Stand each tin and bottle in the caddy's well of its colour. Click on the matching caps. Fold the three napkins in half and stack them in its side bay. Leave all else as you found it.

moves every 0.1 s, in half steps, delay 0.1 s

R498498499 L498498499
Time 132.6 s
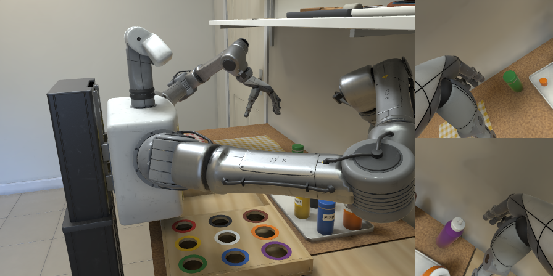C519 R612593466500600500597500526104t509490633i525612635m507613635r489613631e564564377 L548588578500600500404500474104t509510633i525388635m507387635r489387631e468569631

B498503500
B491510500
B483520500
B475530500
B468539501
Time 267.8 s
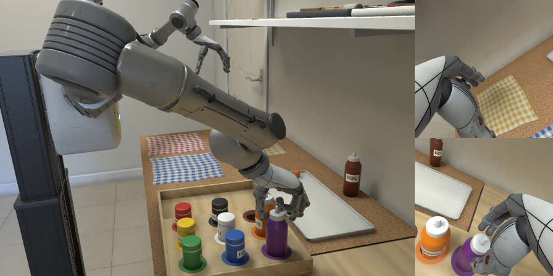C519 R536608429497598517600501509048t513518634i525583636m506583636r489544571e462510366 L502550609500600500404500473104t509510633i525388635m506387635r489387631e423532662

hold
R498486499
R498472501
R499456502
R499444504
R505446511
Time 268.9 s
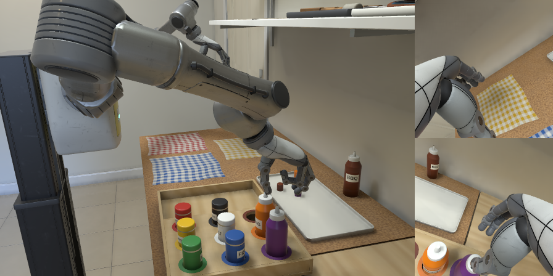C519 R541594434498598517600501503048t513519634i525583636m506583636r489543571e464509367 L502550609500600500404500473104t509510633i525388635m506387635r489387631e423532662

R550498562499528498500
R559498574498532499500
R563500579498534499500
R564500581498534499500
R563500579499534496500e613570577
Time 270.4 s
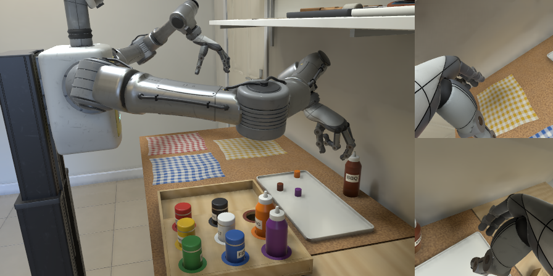C519 R588595491512599511567500426048t513519634i525583636m506583636r489543571e526544426 L502551610500600500404500473104t509510633i525388635m507387635r489387631e423532662

R535498542499522496500e518478580
R542500544e513480580
R553498551501504498500
R558498556
R558500554
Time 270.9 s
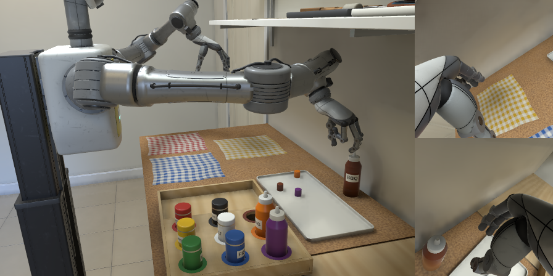C519 R600595505514599509555500417048t513519634i525583636m506583636r489543571e531538449 L502550610500600500404500473104t509510633i525388635m507387635r489387631e423532662

R546506543
R534516530
R521528515
R509538503
R501540498
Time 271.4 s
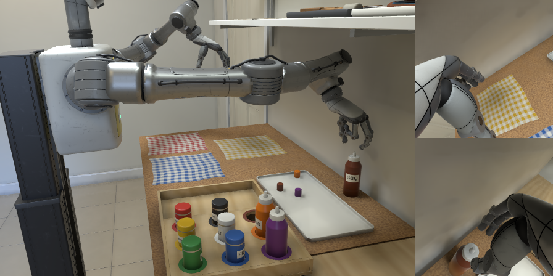C519 R612598515514599509555500416048t513519634i525583636m506583636r489543571e530539468 L502551610500600500404500473104t509510633i525388635m507387635r489387631e423532662

R499534498
R498528499
R497526497
R496522495
R497518497
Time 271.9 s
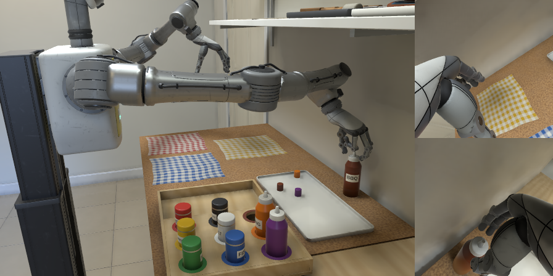C519 R612607516514599509555500417048t513519634i525583636m506583636r489543571e530544470 L502551610500600500404500473104t509510633i525388635m507387635r489387631e423532662

R497510497
hold
hold
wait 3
R498498494
hold
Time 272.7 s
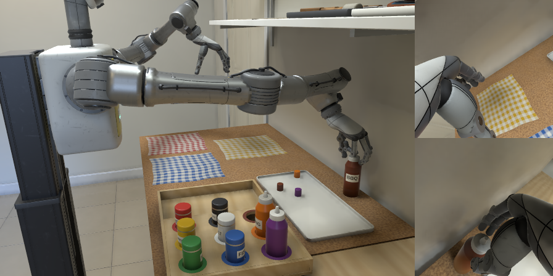C519 R612610515515598509555500417048t513519634i525583636m506583636r489543571e529545470 L502550610500600500404500473104t509510633i525388635m506387635r489387631e423532662

hold
hold
Rt501503500i500496500m500496500
Rt501505500i500494500m500495500
Rm500495500
Rt501504500i500494500m500495500
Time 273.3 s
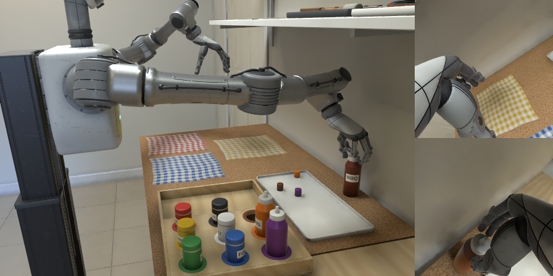C519 R612610515515598509555500417043t514521634i525579636m506580636r489543571e529545470 L502550610500600500404500473104t509510633i525388635m506387635r489387631e423532662

Rt501504500i500494500m500495500
Ri500494500m500495500
Rt501504500i500494500m500495500
Rt501504500i500494500m500495500
Rt500499500i500499500m500495500
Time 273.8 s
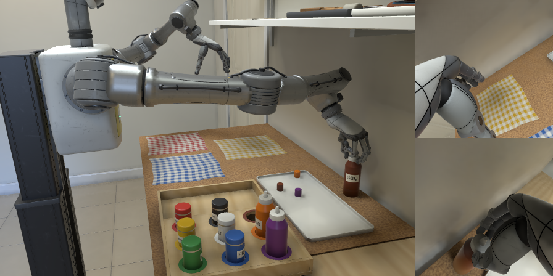C519 R612610515515598509555500417030t515526634i525571636m506572636r489543571e529545470 L502550610500600500404500473104t509510633i525388635m507387635r489387631e423532662

Rt500504499i500496499m500498499
Rt501515496i499492497m500494497r500500498
Rt502525493i498488496m500491496r500500497
Rt502523493m500491496r500500497
Rt502523494i498488496m500490496r500500497
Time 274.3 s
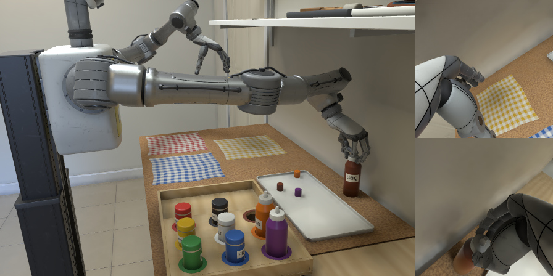C519 R612610515515598509555500417026t515528634i526569636m507570635r489544569e529545470 L502551610500600500404500473104t509510633i525388635m506387635r489387631e423532662

Rt502523494i498487496r500500497
Rt502523493r500500497
Rt502524493m499489496r500501497
R497492497t502525493i498486496r500501497
R497484497t502525492r500501497
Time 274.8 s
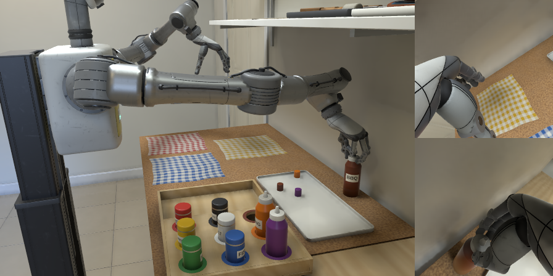C519 R612610515515599509555500417025t515528634i526569636m506570635r489544564e529545470 L502550610500600500404500473104t509510633i525388635m507387635r489387631e423532662

R495474497t502525492m500489495
R492462494t502525492r500501498
R485456490t502525492
R475458485t502525492r500501499
R464462475t502525492i497485495r500501499
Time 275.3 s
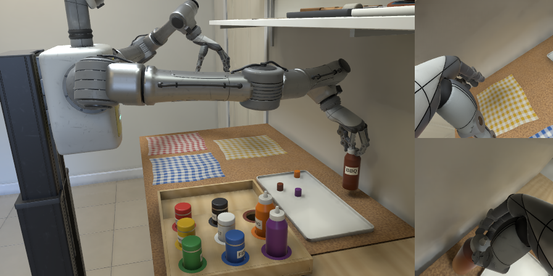C519 R610602514515598509555499417025t515528634i526569636m506570635r489546561e530542466 L502550610500600500404500473104t509510633i525388635m506387635r489387631e423532662

R451464469t502525492e504494443
R444468465t502525492
R444472465t502525492
R449478469499496502500t502525492
R457486475499490502500t502525492
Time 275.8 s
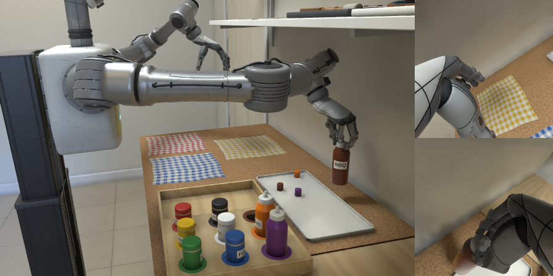C519 R598594506516598509556499417025t515528634i526569636m506570635r489546560e531539450 L502550610500600500404500473104t509510633i525388635m507387635r489387631e422532662

R465492479501484502500t502525492
R464496477501480502500t502525492
R454496472501474502500t502525492
R442496465501470502500t502525492
R434496461501468502500t502525492
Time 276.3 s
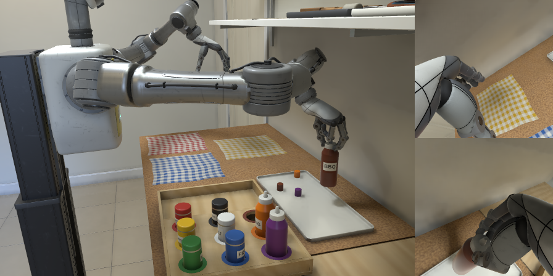C519 R585593500513598512572499430025t515528634i526569636m506570635r489546560e528537430 L502551610500600500404500473104t509510633i525388635m506387635r489387631e422532662

R429496458499466502500t502525492m500489496
R429498458501466502500t502525492
R429498458501466502500t502525492
R430496460501466502500t502525492i498485495
R430498460501466502500t502525492
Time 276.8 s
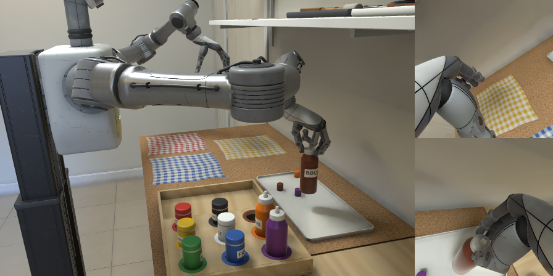C519 R569593490509598515588499453025t515528634i526569636m507570635r489546560e521534413 L502550610500600500404500473104t509510633i525388635m506387635r489387631e422532662

R428498461501464502500t502525492
R427498459501464502500t502525492
R429496458501466502500t502525492
R429496458501466502500t502525492
R430496460501466502500t502525492
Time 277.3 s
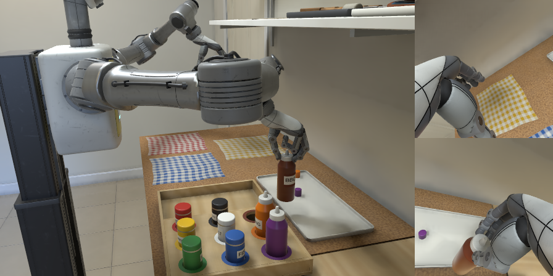C519 R550593480504599517599499483025t515528634i526569636m507570635r489546560e508529393 L502550609500600500404500473104t509510633i525388635m507387635r489387631e423532662

R432496462501466502500t502525492
R438498466501468502500t502525492
R445498470501474502500t502525492
R458498477501478502500t502525492
R475496485500480500500t502525492
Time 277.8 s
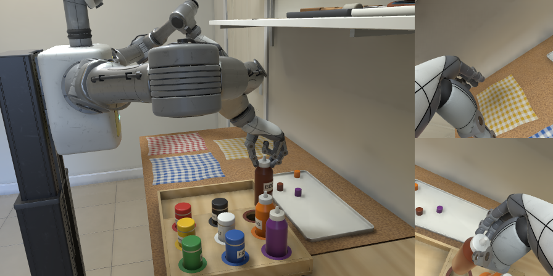C519 R534593471498599517599500510025t515528634i526569636m507570635r489546560e492522378 L502550609500600500404500473104t509510633i525388635m507387635r489387631e423532662

R482500489500484500500t502525492
R480506487t502525492
R480512489501496502500t502525492
R486514494t502525492
R493510498t502525492
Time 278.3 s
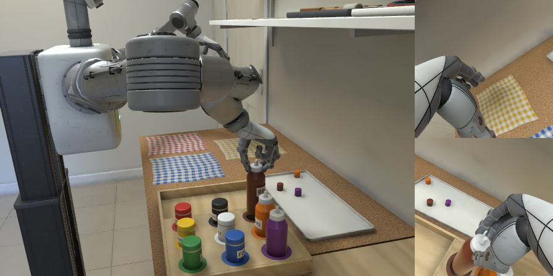C519 R529595468496599516598500520025t515528634i526569636m507570635r489546560e485519374 L502550609500600500404500473104t509510633i525388635m507387635r489387631e423532662

Rt502525492
Rt502525492
Rt502525492
R496498499t502525492
R498500499t502525492
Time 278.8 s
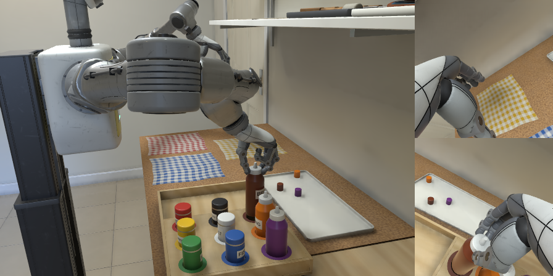C519 R529597468496599516598501520025t515528634i526569636m507570635r489546560e485520374 L502550609500600500404500473104t509510633i525388635m507387635r489387631e423532662

R498502501499500498500t502525492
R500504500t502525492
R500504500t502525492
R499504498t502525492
R498504499t502525492
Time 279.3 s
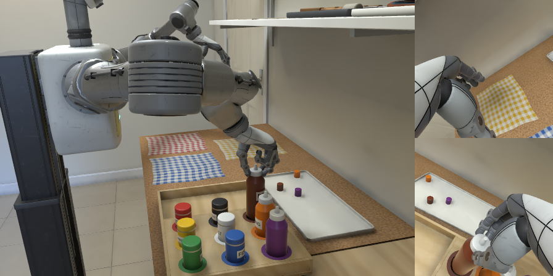C519 R529598468497599516598500520025t515528634i526569636m507570635r489546560e485521374 L502550609500600500404500473104t509510633i525388635m507387635r489387631e423532662

R496504501t502525492
R496504501t502525492
R498504501t502525492
R499504498t502525492
R498504499499500498500t502525492
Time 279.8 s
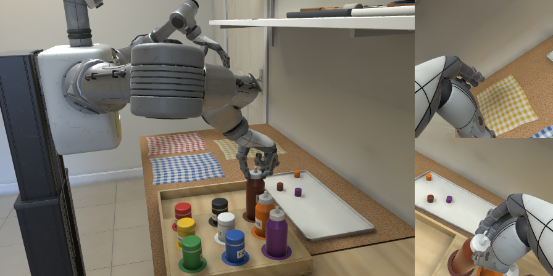C519 R529600468497599516598500520025t515528634i526569636m507570635r489546560e486522374 L502550609500600500404500473104t509510633i525388635m506387635r489387631e423532662

R498504499t502525492
R498506501t502525492
R498508501t502525492
R498508499t502525492
R498508499t502525492
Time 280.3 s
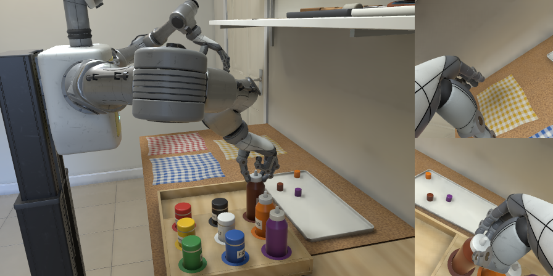C519 R529602468497599516598499520025t515528634i526569636m507570635r489546560e486523374 L502550609500600500404500473104t509510633i525388635m506387635r489387631e423532662

R498506501t502525492
R498506501t502525492
R498508499t502525492
R498508499t502525492
R498508501t502525492
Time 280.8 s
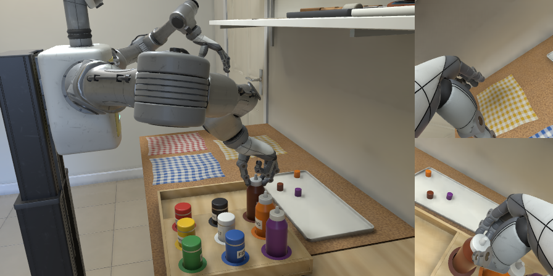C519 R529605468497599516598499520025t515528634i526569636m507570635r489546560e487525374 L502550609500600500404500473104t509510633i525388635m506387635r489387631e423532662

R498508501t502525492
R498506499t502525492
R498502499t503525492
R498502499t503525492
R498502501t503525492
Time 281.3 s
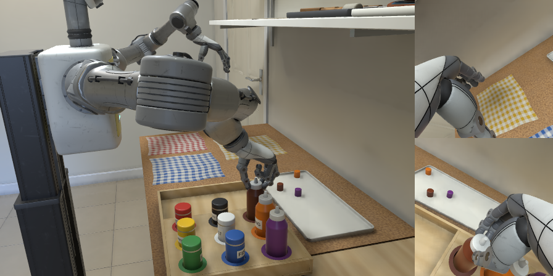C519 R529607468497599516598499520025t515528634i526569636m507570635r489546560e488526375 L502550609500600500404500473104t509510633i525388635m507387635r489387631e423532662

R498502501t503525492
R498502501t503525492
R498504499t503525492
R498506499t503525493
R498508501t503525492
R499498498t503525492
R499498498t503525492
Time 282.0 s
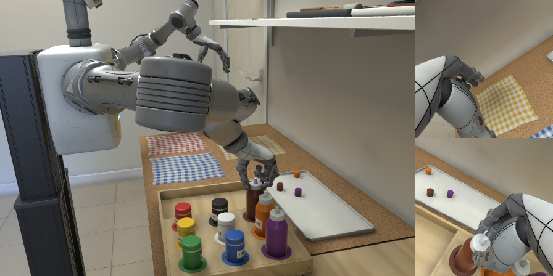C519 R529608468498599516598499520025t515528634i526569636m507570635r489546560e488527375 L502550609500600500404500473104t509510633i525388635m507387635r489387631e423532662

R498498501t503525492
Rt503525492
Rt503525492
Rt503525492
R498500501t502519495i498489497m500492497
Rt501507499i499496499m500497499
Rt500499500i500501500m500501500
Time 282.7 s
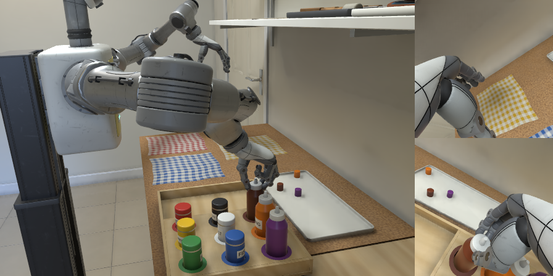C519 R529608468498599516598499520026t515527634i526569636m507570635r489546560e488527375 L502550609500600500404500473104t509510633i525388635m506387635r489387631e423532662

hold
Ri500501500m500501500
Rt500499500i500501500m500501500
Rt500498500i500503500m500503500
Rt499494500i500508500m500508500r500499503
Rt499492500i499511500m500510500r500499506
Ri499509499m500508500r500499507
Rt500498500r500499506
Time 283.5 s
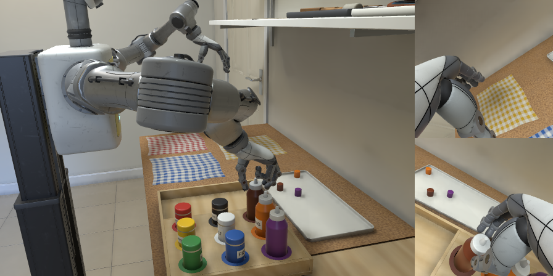C519 R529608468497599516598499520045t513519634i526580636m507580636r489545564e488527375 L502550609500600500404500473104t509510633i525388635m506387635r489387631e423532662

Rr500499505
Rr500499504
hold
hold
Ri500499500
hold
R498498501
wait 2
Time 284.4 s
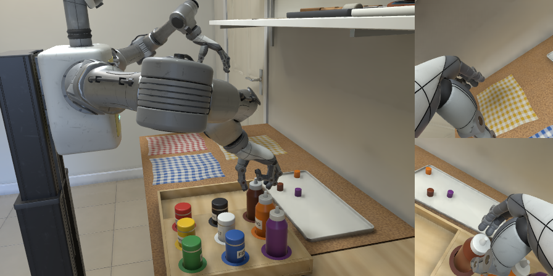C519 R529608468497599516598499520048t513519634i525582635m507583636r489544571e488527375 L502550609500600500404500473104t509510633i525388635m506387635r489387631e423532662

R498500501
hold
R498498501
R498488501
R498474501
R498456499
R498444501
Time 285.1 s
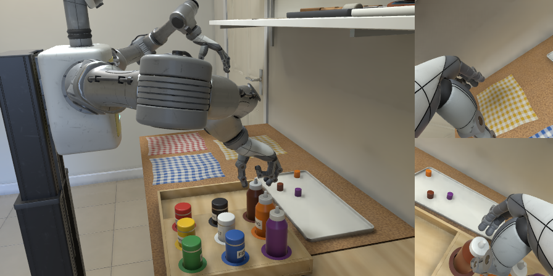C519 R529605468498599516598499520048t513519634i525582635m507583636r489544571e488526375 L502550609500600500404500473104t509510633i525388635m506387635r489387631e423532662

R502446508
R507456517t500501500m500499500
R514472533496498499500
R521486548491496498500t500502500i500499500m500498500
R530496566489496499500t500503499
